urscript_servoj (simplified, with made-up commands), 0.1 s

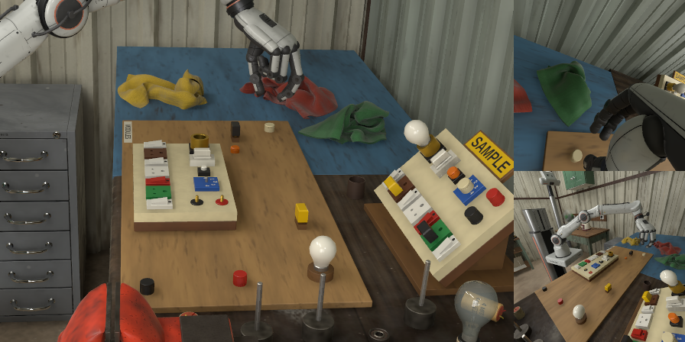R joints -19 53 38 -60 88 43, 847 156 114, 0 -1 -100, 71 -70 0, 36, tips 21 37 176, 34 95 178, 9 95 178, -14 57 94, -30 55 85. Torso joints 329. Base. Camera 56 -1556 755, 37 83 -41, 92 -38 6
servoj([-0.3343, 0.9178, 0.6679, -1.0514, 1.5359, 0.7526])
rq_move(187)
set_thumb([0.021, 0.037, 0.176])
set_index([0.034, 0.095, 0.178])
set_middle([0.009, 0.095, 0.178])
set_ring([-0.014, 0.057, 0.094])
set_little([-0.030, 0.055, 0.085])
set_torso([0.329])
set_base([0.000, 0.000, 0.0000])

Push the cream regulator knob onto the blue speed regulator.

servoj([-0.3312, 0.9072, 0.7297, -1.0316, 1.4760, 0.8050])
rq_move(188)
set_thumb([0.021, 0.038, 0.176])
set_little([-0.030, 0.055, 0.084])
